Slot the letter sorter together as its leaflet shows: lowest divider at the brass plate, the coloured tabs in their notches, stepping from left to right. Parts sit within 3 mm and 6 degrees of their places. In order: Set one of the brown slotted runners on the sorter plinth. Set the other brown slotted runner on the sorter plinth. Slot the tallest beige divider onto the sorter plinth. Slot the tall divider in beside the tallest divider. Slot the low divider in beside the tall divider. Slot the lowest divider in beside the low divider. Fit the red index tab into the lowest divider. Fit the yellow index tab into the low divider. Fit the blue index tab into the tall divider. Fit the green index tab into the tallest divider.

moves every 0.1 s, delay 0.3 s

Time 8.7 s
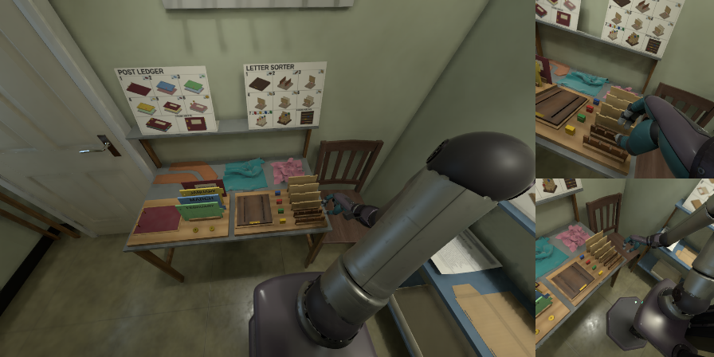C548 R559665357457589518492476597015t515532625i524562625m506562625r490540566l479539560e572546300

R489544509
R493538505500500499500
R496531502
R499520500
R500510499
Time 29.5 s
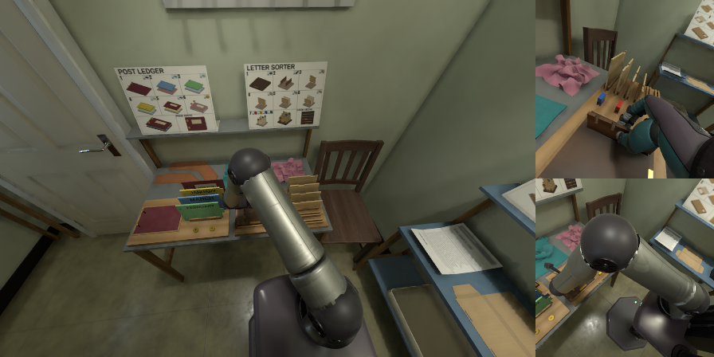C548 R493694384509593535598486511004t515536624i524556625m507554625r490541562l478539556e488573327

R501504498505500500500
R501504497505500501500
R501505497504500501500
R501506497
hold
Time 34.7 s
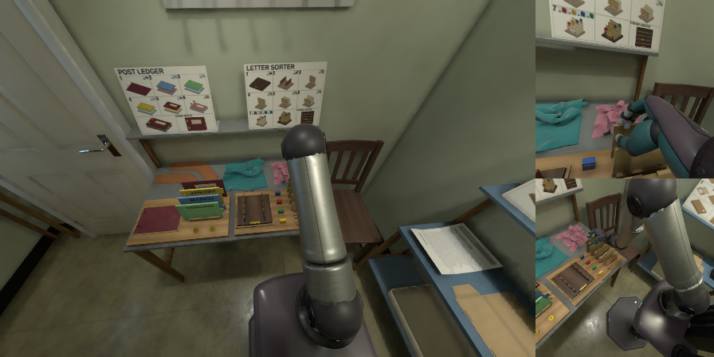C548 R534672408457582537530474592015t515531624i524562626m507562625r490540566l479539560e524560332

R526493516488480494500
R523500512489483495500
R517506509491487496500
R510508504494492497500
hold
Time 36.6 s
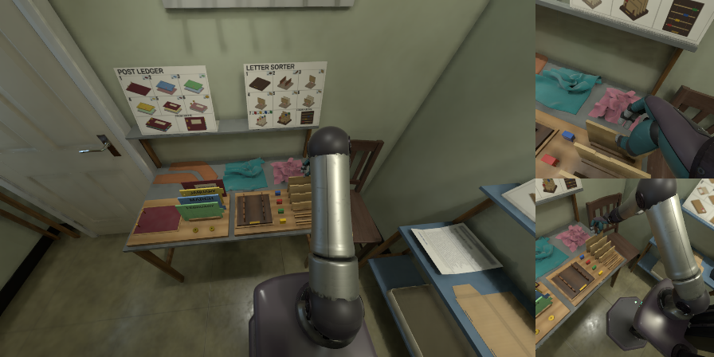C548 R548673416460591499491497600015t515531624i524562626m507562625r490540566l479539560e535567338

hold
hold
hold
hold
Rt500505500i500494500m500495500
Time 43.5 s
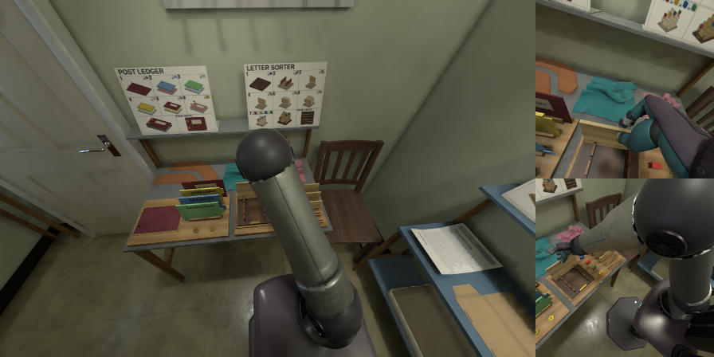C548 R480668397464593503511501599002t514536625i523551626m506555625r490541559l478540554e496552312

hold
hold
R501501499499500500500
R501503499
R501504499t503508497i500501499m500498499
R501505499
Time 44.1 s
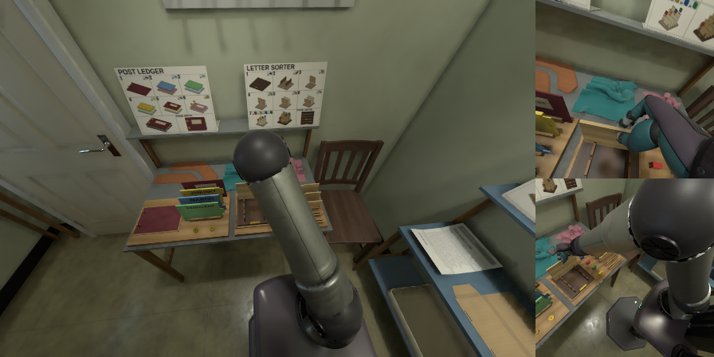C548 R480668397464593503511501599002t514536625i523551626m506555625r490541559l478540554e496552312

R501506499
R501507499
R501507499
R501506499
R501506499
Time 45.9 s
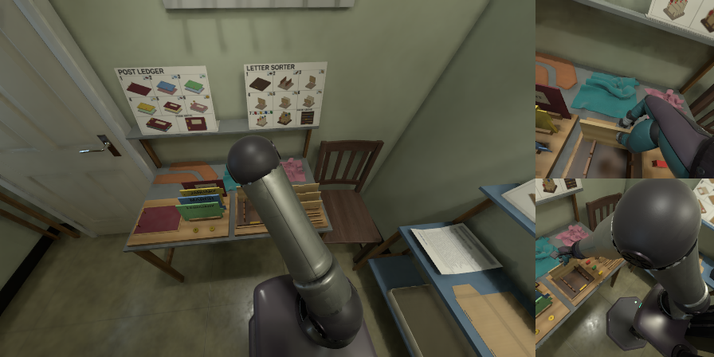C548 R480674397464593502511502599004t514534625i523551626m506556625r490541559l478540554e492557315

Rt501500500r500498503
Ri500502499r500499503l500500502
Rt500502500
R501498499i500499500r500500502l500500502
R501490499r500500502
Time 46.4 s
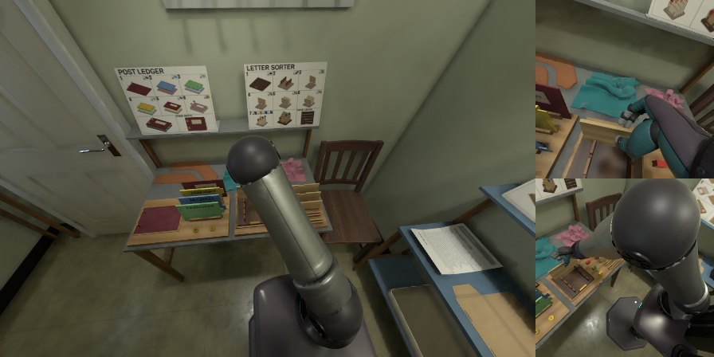C548 R480675397464593502511502599017t515530624i523563626m506562625r490539563l478540556e492557315

R501481499
R507474500500500499500r500501501l501499502e525480493
R515473501499499496500e536477496
R531479504498497492500l501499501e535482499
R547487507498495487500e524490502
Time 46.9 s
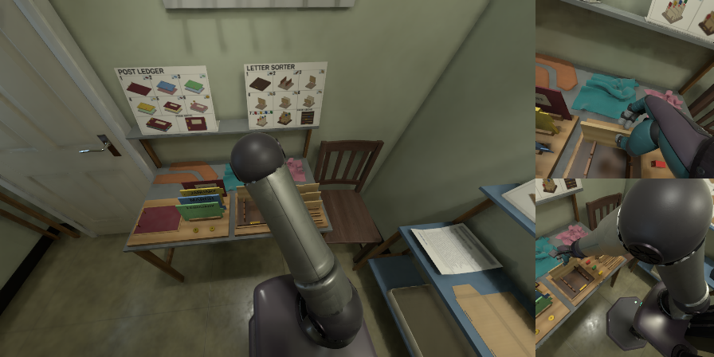C548 R480670397464593502511502599016t515531624i523562626m506562625r490540566l478540559e496553313

R560495509497493484500
R565500509496493482500
R567501508496492481500
R568502508495493480500
R569502508496492480500
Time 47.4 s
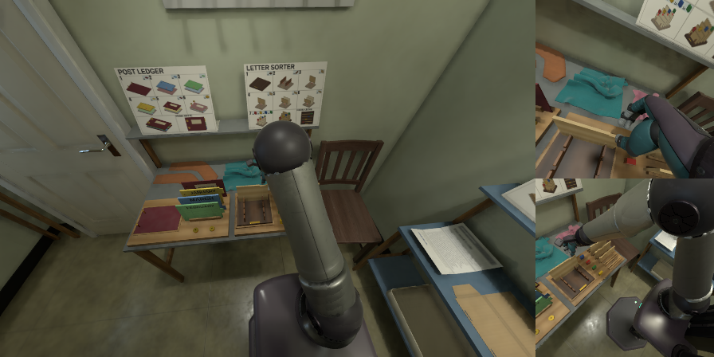C548 R499665400481598497505504600016t515531624i523562626m506562625r490540566l479539560e504549314

R569502509496493480500e497514516
R569502508496493481500e502514518
R568502508496493481500e503516519
R564507508496493482500e505517521
R558513507496493483500e507519523
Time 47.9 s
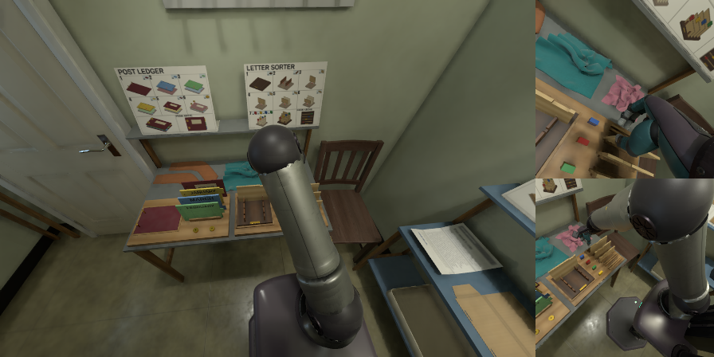C548 R528666403509599490497511599016t515531624i523562626m506562625r490540566l479539560e502554319

R544521505497495487500e509519523
R527527503
R513524501500499496500
hold
hold
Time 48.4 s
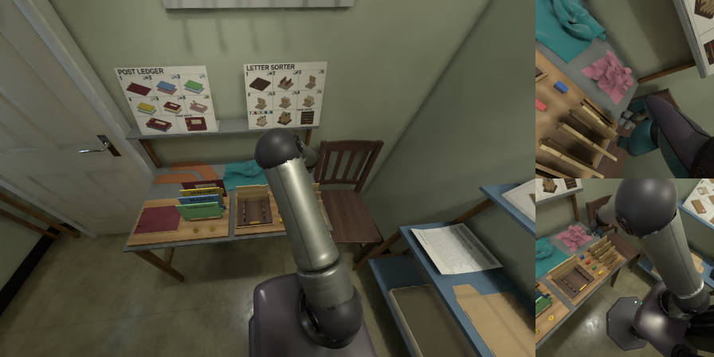C548 R550672405531594486491517598016t515531624i523562626m506562625r490540566l479539560e505561328

hold
hold
R500508499
R500516499
R500522499
R501521499
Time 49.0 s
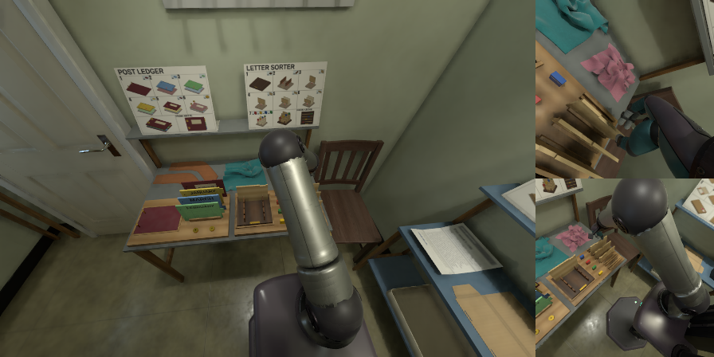C548 R551676406532594487491517598016t515531624i523562626m506562625r490540566l479539560e506563330

R501514499
hold
R500502499
hold
hold
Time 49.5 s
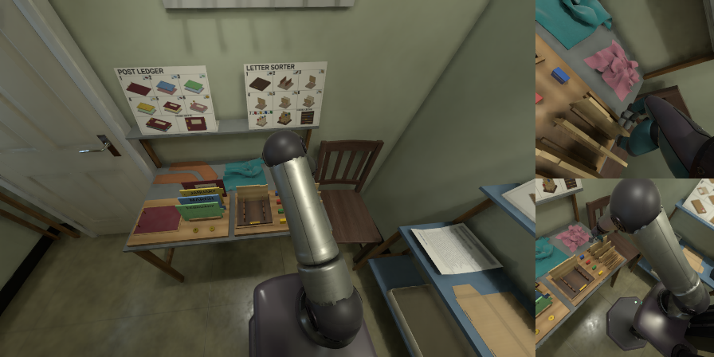C548 R551684405532594486491517598016t515531624i523562626m506562625r490540566l479539560e508566333

Rt500504500i500495500m500495500
hold
Rt500504500i500494500m500495500
Rt500504500i500494500m500495500
Rt500504500i500494500m500495500
Rt500499500i500499499m500495500
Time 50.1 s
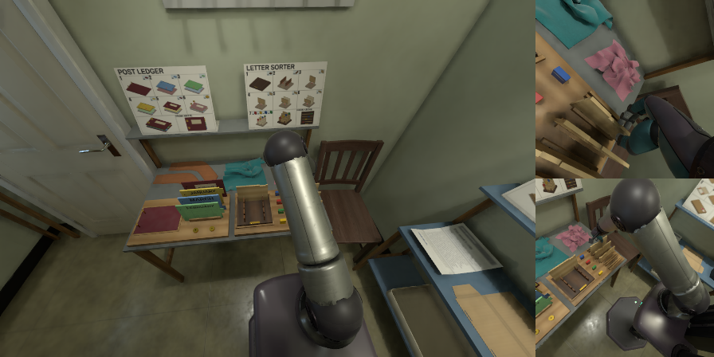C548 R551684405532594486491517598008t515535624i523558626m506558625r490540566l479539560e508566333

Rt500504499i499497499m500499499
Rt501507497i499497498m500499498r500500497l500500498
R501498499
R501491498503500500500t500507498i500496499m500498499r500500497l500500497
R501482498506499501500r500500497
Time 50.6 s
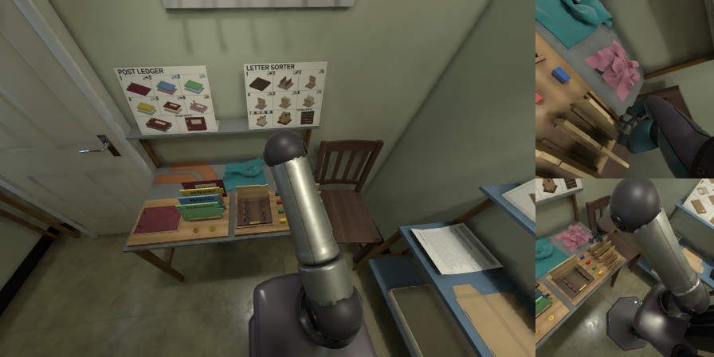C548 R551684405532594487491517598004t515535625i524554626m507554625r490540566l479539560e508566333

R501470497506499501500i499495499l501501498
R501462498505500501500r500501498l501501498e502477480
R501457498e486482479
R500454499501500500500r500501498l500501498e481486478
R500452499
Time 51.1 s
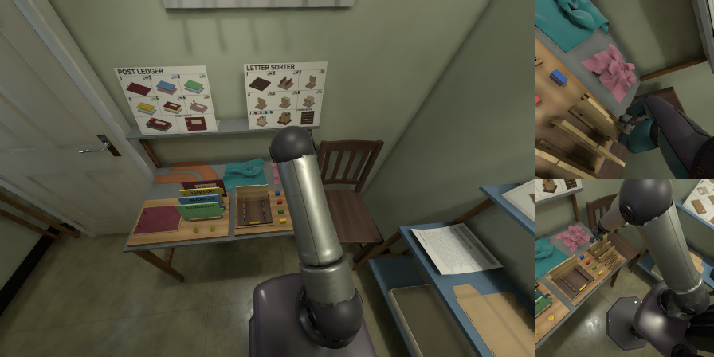C548 R551678405532594492491512599003t515536624i524554626m507554625r490540561l479540556e512559328

R500452499500499500500
R498450498500496500500
R494449497499491501500
R486454494499482501500
R479462492499474502500e528471473
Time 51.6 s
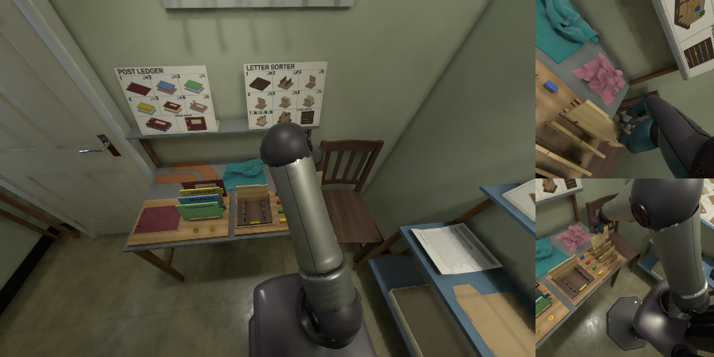C548 R551659405532595494490510599002t515536624i524553626m507554625r490541559l479541554e506552319

R475475490499467502500
R472486489500464502500
R471494489500463502500
R470497489500463503500
R471498490499462503500
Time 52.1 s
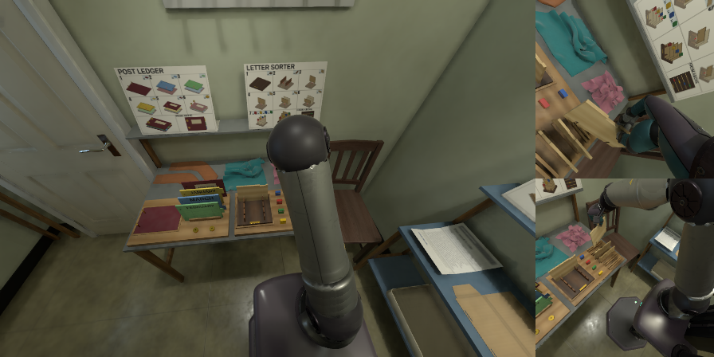C548 R544643404531595502460511591002t515536624i524553626m507554625r490541559l479541554e515542309

R471498490499462503500t502506499m499497499
R471499490499462503500
R471499489500463503500
R472499490500463503500
R472499490500463503500
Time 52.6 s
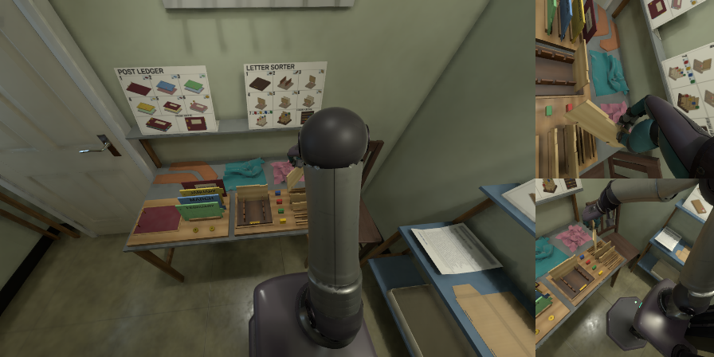C548 R531642400523596516418510557003t515536624i524553626m506554625r490541559l479541554e523540309

R472499490499462503500
R472500490499462502500
R472499490500462502500
R471499490500463502500
R471499491500463502500e501512518
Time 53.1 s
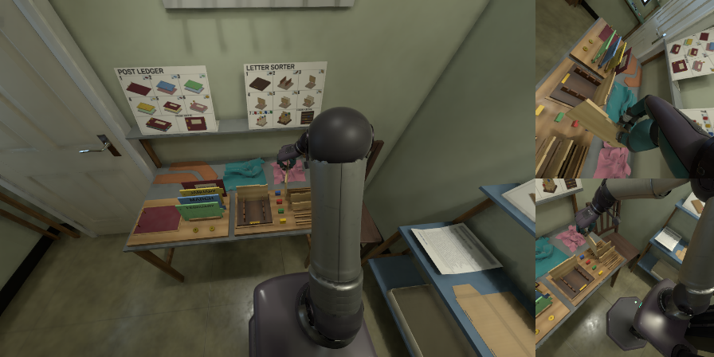C548 R518642397508597524400507507002t516536625i524554626m506554625r490541559l479541554e526543314

R471499491500463502500
R472499491501463502500
R472499491501463502500
R472499491501462502500t500507498
R471499492501462501500
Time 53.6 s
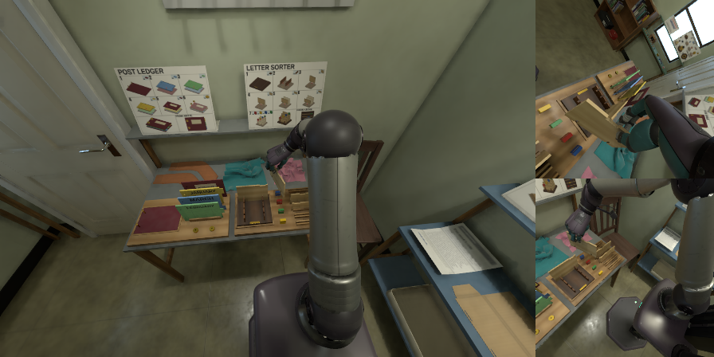C548 R505642393492597525411504454002t516536625i524554626m506554625r490541559l479541554e526548320

R471499492501463501500
R471500492501463501500
R471500492501463502500
R471502492501463502500
R472511492501464502500e474524514
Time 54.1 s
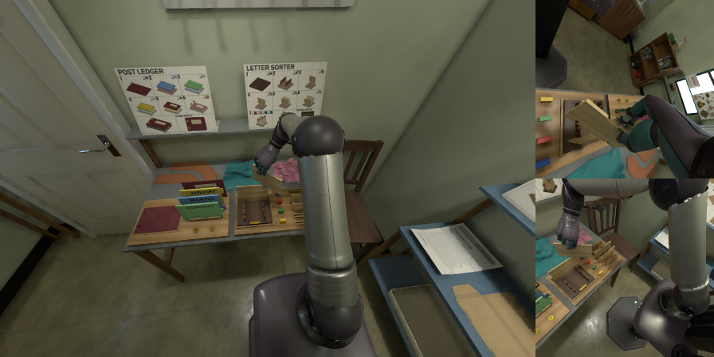C548 R492642390478596518447504415002t515536625i524554626m506554626r490541559l479541554e521555327

R474522492501466501500e470527513
R480533494501474501500e468528511
R486539496501482500500e471527510
R493541497501490500500e474525508
R498540498e480522507
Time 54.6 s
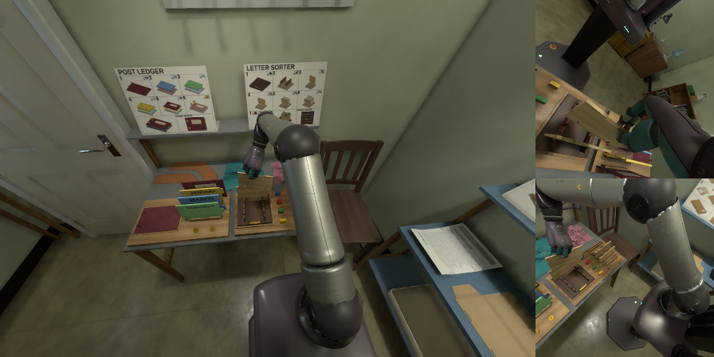C548 R480647387469595506496505400002t515536625i524554626m506554626r490541559l479541554e510564332

R500536498e486519507
R501530499
R501520499
hold
hold
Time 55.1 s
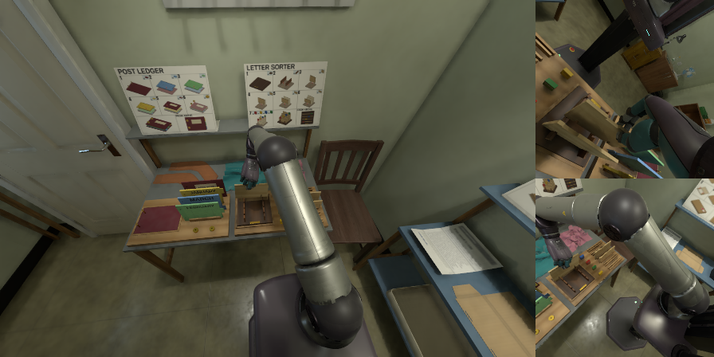C548 R477663386469595503508506401002t515536625i524554626m506554626r490541559l479541554e503573335

hold
hold
R501500499499500499500
R501501499498501496500
R500502499497502494500
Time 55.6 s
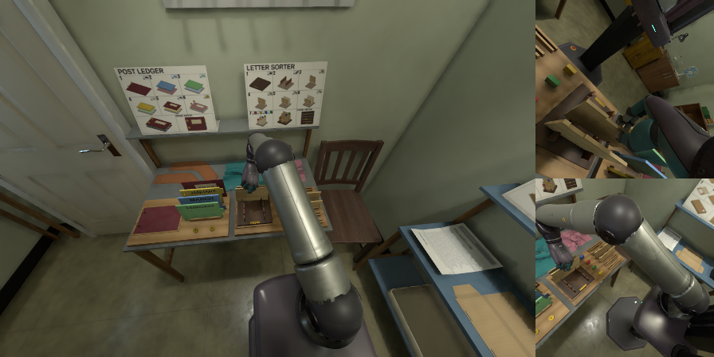C548 R477667386469595503508506401002t515536625i524554626m506554626r490541559l479541554e502574336

R500503499497502493500
R500504498498502494500
R500505499
R501505498
R502506499
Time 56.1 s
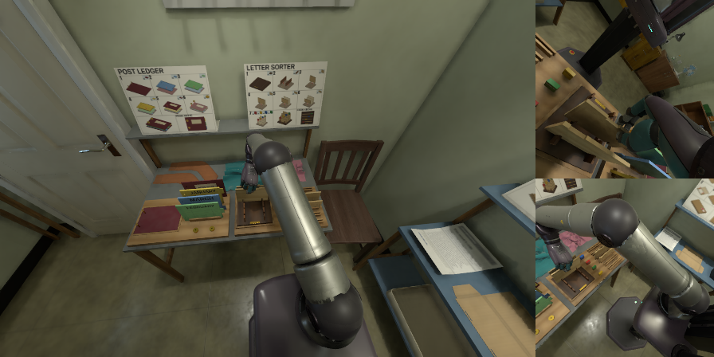C548 R477668386475597500507502400002t515536625i524554626m506554626r490541559l479541554e500577337

R502506499
R501507499
R501507499
R501506499500500500500
R501505499
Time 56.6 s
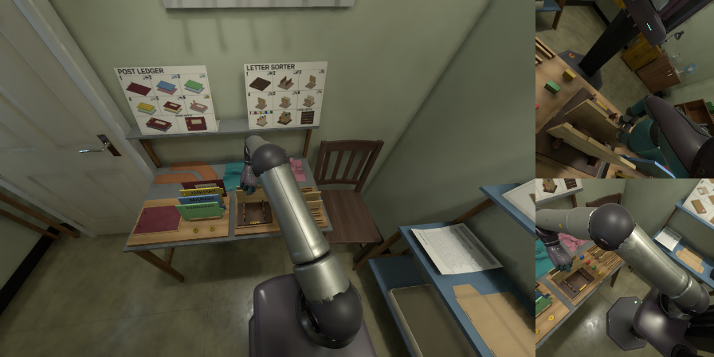C548 R477671386477597500506501400002t515536625i524554626m506554626r490541559l479541554e500579337

hold
hold
hold
hold
hold
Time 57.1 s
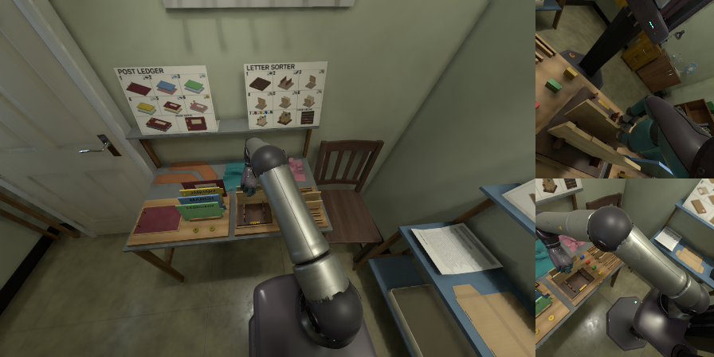C548 R477673386477597500506501400002t515536625i524554626m506554626r490541559l479541554e499580338

R501500499500500499500
R501502499
R501504499
R501506499
R501506499e494507501
R501506499e493508501
R501506499e493508501
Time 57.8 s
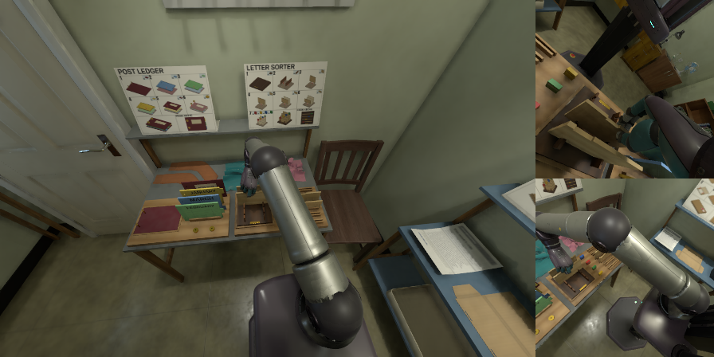C548 R477675386478598500506501400002t515536625i524554626m506554626r490541559l479541554e499581338

R501507499
R501507499
R501507499
hold
R501502499
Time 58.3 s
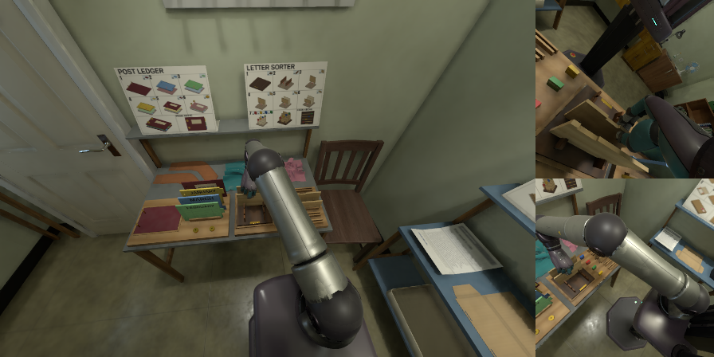C548 R477678386478598500506501400002t515536625i524554626m506554626r490541559l479541554e497584338

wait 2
Rt500505498i499498499m500499499
Rt500501500i500499500m500499500
Rt500498500i500502500m500502500
Rt500496500i500504500m500504500
Rt500494500i500509500m500508500r500500501l500500501
Ri500508500r500499503l500498502
Rt500499500i500505500m500504500r500498503l500498503
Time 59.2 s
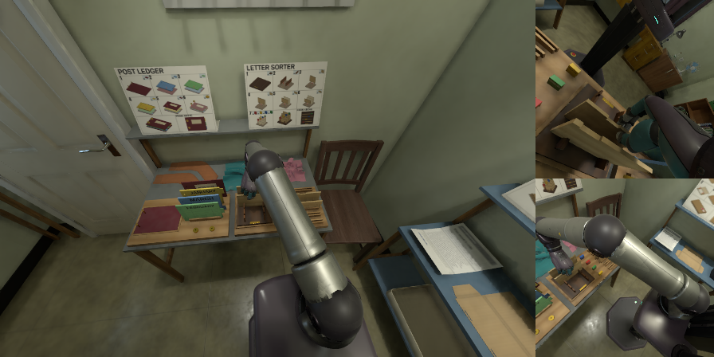C548 R477679386478598500506501400005t515535625i524555626m506555626r490541559l479541554e497584338

Rm500501500r500498503l500498503
R501499498r500500502l501499502
Ri500499500r500500502l501500502
R501495497
R501487498r500500502
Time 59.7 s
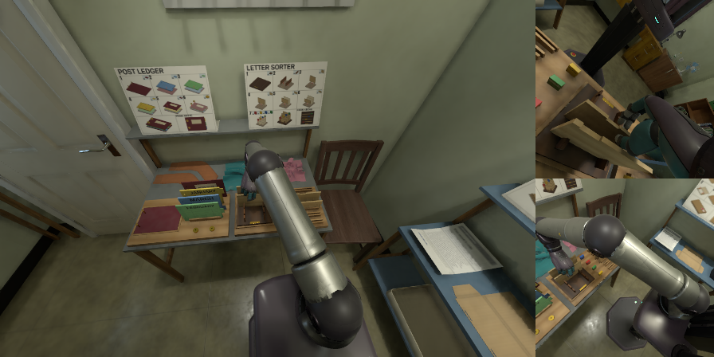C548 R477679386478598500506501400016t515531625i524563626m506563626r491539563l478539557e497584338

R502478498500501500500l500500501
R505473499500505500500
R511474499500510500500r499501501
R519482501501520500500
R526491502501528500500
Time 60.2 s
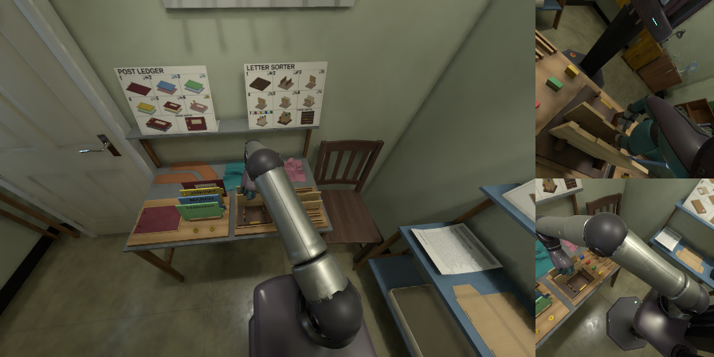C548 R477675385478598500505501400016t515531625i524562626m506563626r491539565l479539559e497581337

R530497502501534500500
R531499502501536500500
R531500502501536500500
R532500501501536500500
R532500502501536500500
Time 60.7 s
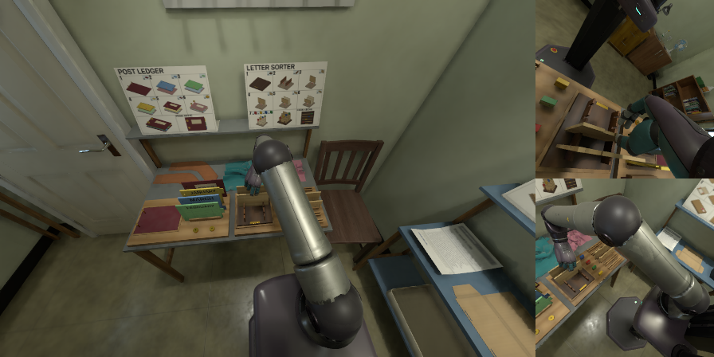C548 R486670386480598508472502404016t515531625i524562626m506563626r490540566l479539559e504571335

R532500502502536500500
R531500502502536500500
R531500502501536500500
R531500503500536501500
R531500503499536501500
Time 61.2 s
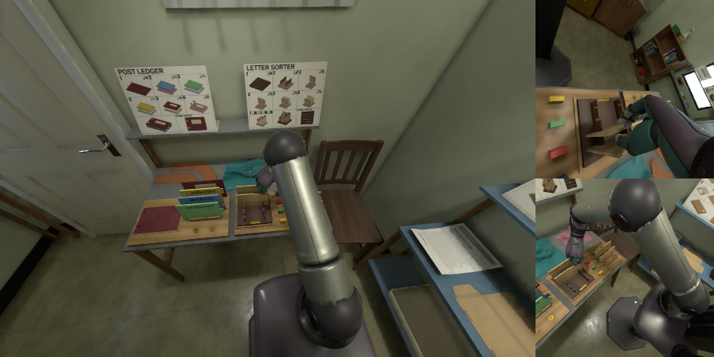C548 R498670388487597518428504431016t515531625i524562626m506563626r490540566l479539559e510563332

R532500503498536502500
R532500503497536503500
R532500504495536504500
R531500504494535506500
R531500505492534507500
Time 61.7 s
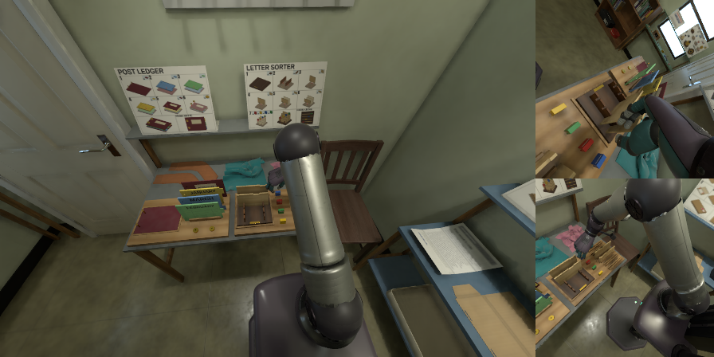C548 R511671389497598521403502476016t515531625i524562626m506563626r490540566l479539559e516558329

R531500504491534509500
R531501505490533510500
R531501504490533511500
R530501504490532511500
R531500504490533511500
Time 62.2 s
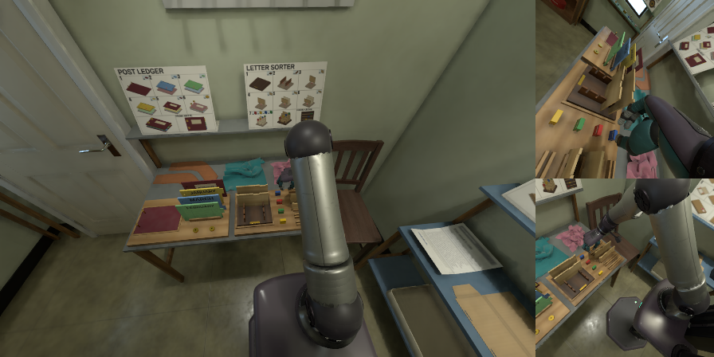C548 R524671391496599512404493526016t515531625i524562626m506563626r490540566l479539559e522558330

R531500504489533511500
R531501504489533511500
R531501503489532511500
R531501503489532512500
R530501503490532512500
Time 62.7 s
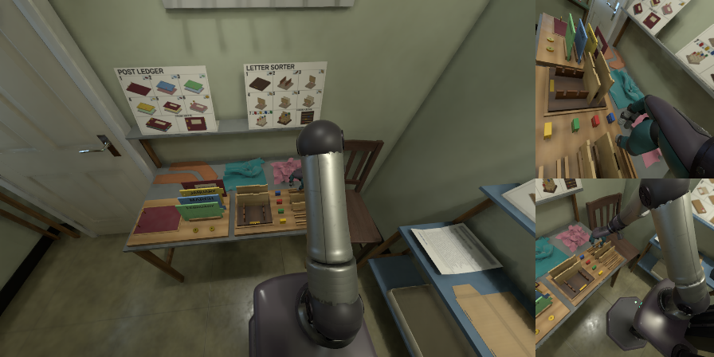C548 R536671393483599502428487568016t515531625i524562626m506563626r490540566l479539559e529559332

R530503503490532511500
R529509503490531511500
R526516502491528509500
R518524501494519507500
R510526500496511504500
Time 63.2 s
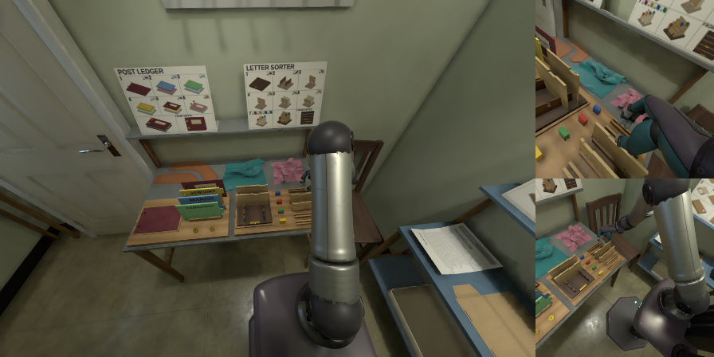C548 R548672394467594498469491595016t515531625i524562626m506563626r490540566l479539559e534561333

R504519499
hold
hold
hold
hold
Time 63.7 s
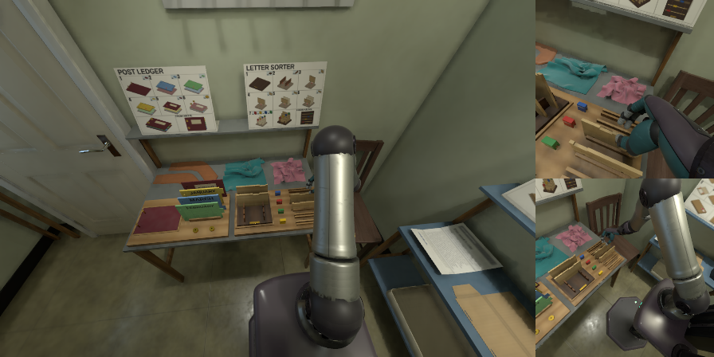C548 R553681395459591499491497600016t515531625i524562626m506563626r490540566l479539559e537566337

hold
hold
R499499500
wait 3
R500507499501500499500
R500515499
R500522498
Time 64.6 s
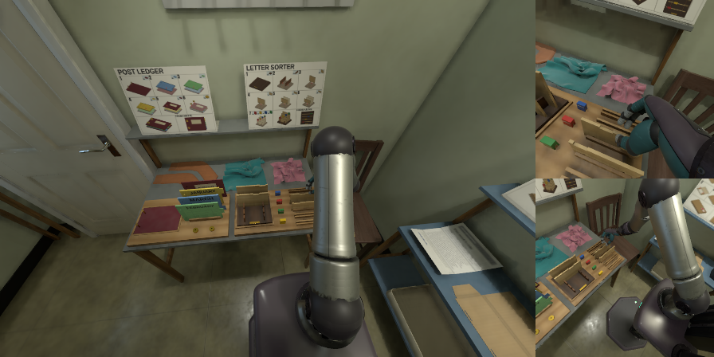C548 R553681395459591499491497600016t515531625i524562626m506563626r490540566l479539559e537566337

R500521499
R500515499
hold
hold
R500500499
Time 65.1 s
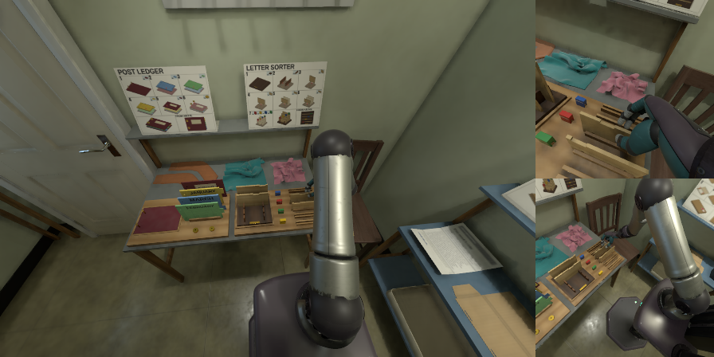C548 R553688395460591500491496599016t515531625i524562626m506563626r490540566l479539559e538571340

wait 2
Rt500506500i500493500m500495500
hold
Rt500506500i500492499m500494500
Rt500505500i500493499m500494500
Rt500501500i500498500m500494500
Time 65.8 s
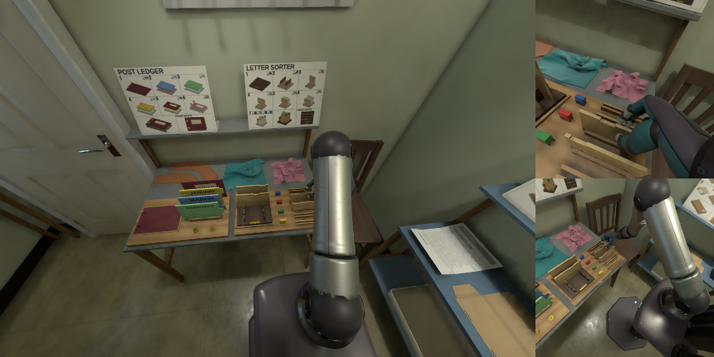C548 R553689395460591500491496600007t515535625i524557626m506559626r490540566l479539559e538572340

Rt500503499i499498499m500499499
Rt501508497i499496498m500499498r500500499
Rt501509497m500499498r500500497l500500498
R500495499m500497499l501500497
R500487499499500500500r500500497
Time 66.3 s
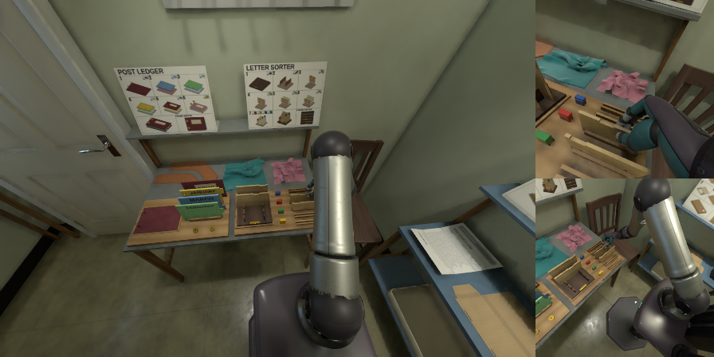C548 R553689395460592500491496600003t515537625i524554626m506555625r490540566l479539559e538571340

R500477499i498495498r500500497l501501497
R500469499
R501463499499500500500
R501459499i499496499r500501498l500501499
R500456499
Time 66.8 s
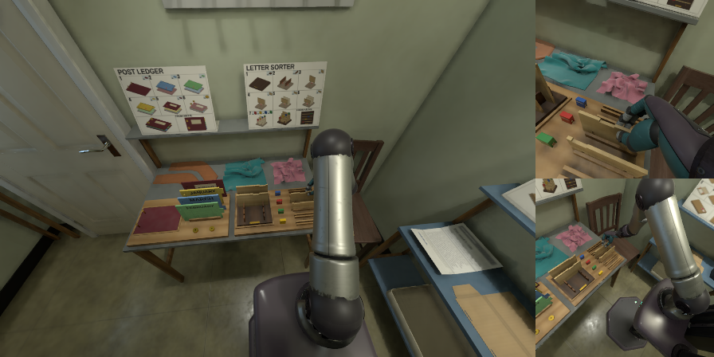C548 R553683395460592499491497600002t515537625i524554626m506555625r490540561l479540555e537567338

R498454499
R493454497
R485455495501500501500
R472461491
R458471487502500501500
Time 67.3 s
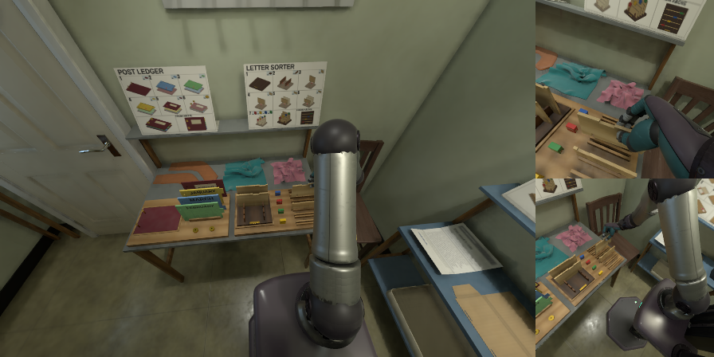C548 R552666395460592499491498600002t515537625i524554626m506555626r490541560l479541554e533556329

R446482484
R440492482502500500500
R437498481502500500500
R436501481503499500500
R436502481
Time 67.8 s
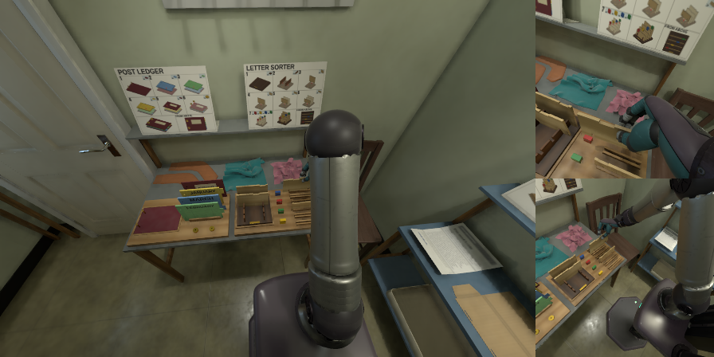C548 R535654390459591501491495600002t515537625i524554626m506555626r490541560l479541554e525545316

R436502481502500501500
R436502480502500501500
R437502480503500501500e476495481
R440507481503500500500
R446515483
